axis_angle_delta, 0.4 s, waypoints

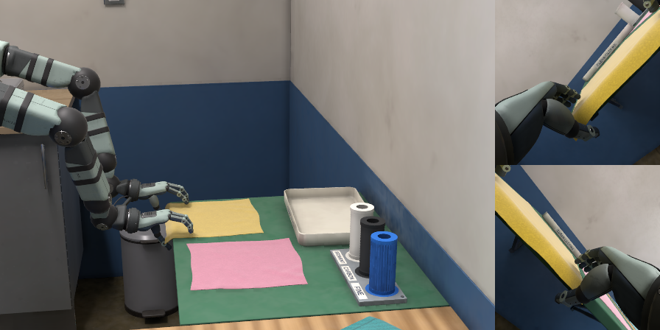R 599 -99 -5, 64 0 -77, 77 1 64, 62, tips 13 1 105, 18 76 105, 3 76 105, -10 77 102. L 596 111 -6, 64 0 -77, -77 -1 -64, 61, tips 13 -2 105, 18 -75 106, 3 -77 105, -10 -78 102. Base. Camera 564 -1960 780, 11 95 -30, 99 -12 -1

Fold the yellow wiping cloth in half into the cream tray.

right position: -0.4 0.0 0.3; gripper: 4.9; thumb: 0.0 0.5 0.0; index: 0.0 -0.7 0.1; middle: 0.0 -0.8 0.1; ring: 0.0 -0.8 0.0
left position: -0.5 0.0 0.3; gripper: 4.9; thumb: 0.0 -0.7 0.0; index: 0.0 0.5 0.0; middle: 0.0 0.8 0.0; ring: 0.0 0.8 0.0
